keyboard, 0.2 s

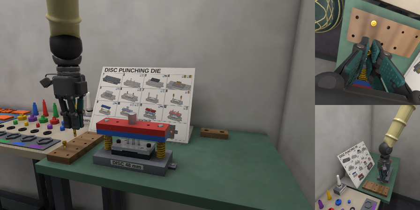R -262 202 577, -1 100 0, 29 1 96, 7. Base. Camera 1114, 0 24 97, 100 0 0

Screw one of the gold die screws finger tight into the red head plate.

> r18 x7
